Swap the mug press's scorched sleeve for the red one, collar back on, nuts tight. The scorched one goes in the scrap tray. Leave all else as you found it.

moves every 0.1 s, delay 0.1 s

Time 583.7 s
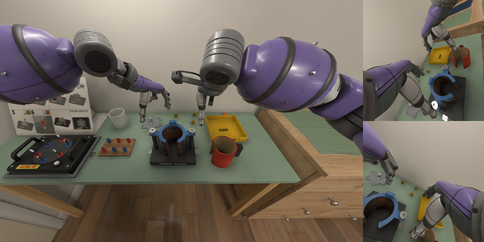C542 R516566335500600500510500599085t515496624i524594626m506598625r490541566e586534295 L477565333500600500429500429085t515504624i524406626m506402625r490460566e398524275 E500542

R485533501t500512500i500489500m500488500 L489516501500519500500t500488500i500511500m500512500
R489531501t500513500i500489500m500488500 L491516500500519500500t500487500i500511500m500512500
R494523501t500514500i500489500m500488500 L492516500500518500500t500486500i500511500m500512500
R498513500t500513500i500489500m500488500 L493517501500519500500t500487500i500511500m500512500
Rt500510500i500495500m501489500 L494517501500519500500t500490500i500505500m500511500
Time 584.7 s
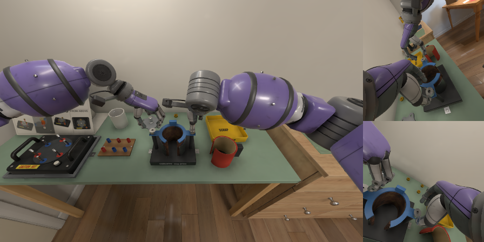C542 R511580335500600500511500599036t515521624i524571625m506572625r490541566e583541296 L471580334500600500402500480036t515479624i524429625m506428625r490460566e399534276 E500542

Rt501511498i499495499m500494499r500500498 Lt501489498i499505499m500505499r500500498
Rt500501500i500501500m499500500r500500501 Lt500499500i500499500m500499500r500501500
Ri500502500m500501500 Li500498500m500499500r500500501
R500501500500502500500t499496501i500502501m500501501 L500501500500502500500t499504501i500498501m500499501r500500501
R500503500500509500500t500505500i500496500m500496500r500500499 L500503500500509500500t500495500i500504500m500504500
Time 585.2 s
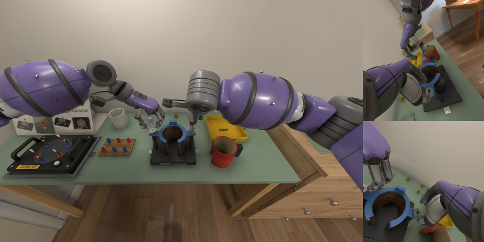C542 R511580335500600500512500599034t515522624i524572625m506572625r490541566e583541296 L471580334500600500402500481035t515478624i524428625m506428625r490460566e399534276 E500542

R500506500500516500500t500502500i500498500m500498500r500499500 L500506500500516500500t500498500i500502500m500502500
R500507500500519500500 L500507501500518500500t501490498i500505499m500505499r500500499
R499507500500519500500e484497507 L500507501500518500500t500502500i500499500m500499500r500500501
R500507499500519499500e483490508 L500507500500519500500r500500501
R500507500499518499500r500501500e485489507 L500507500500519500500t499505501
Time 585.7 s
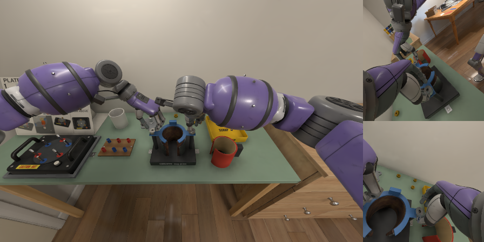C542 R511583335500600500543500590030t515524624i524570625m506569625r490540566e575540299 L471583334500600500401500512028t515474624i523431625m506431625r490460566e404537281 E500542

R500507500499519500500e485491506 L500507500500519500500
R500507500500519500500t500502500i500496500m500496500e485492505 L500507500500519500500t500497500i500504500m500503500r500500499
R500507500500518500500t500504500i500495500m500495500e486493504 L500507500500518501500t500496500m500504500
R500506500500516500500i500495500e487493504 L500506500500516501500t500496500i500505500m500504500
R500503500500509500500t500503500i500495500m500495500 L500504500500509500500t500496500i500505500m500504500
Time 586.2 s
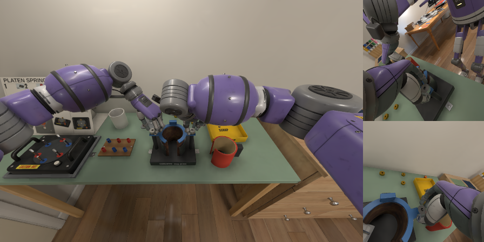C542 R511587335500600500570501571023t515527624i524565625m506565625r490541566e567536301 L471587334500600500411500545023t515472624i524434625m506434625r490460566e412539287 E500542

Rt500501500i500499500m500499500 L500501500m500504500
Rt501515496i499493498m500494497r500500498 Li500501500m500502500
Rt503531488i498486495m499487494r500500497 Lt501485495i499508497m500507497r500500498
R500500500500493500500t505539482i497481492m499483491e504492499 L500500501501493500500t503473490i498514495m500512494r500500497
R500500501500473500500t504536484i497483493m499485493r500500497e521481495 L500500501501472501500
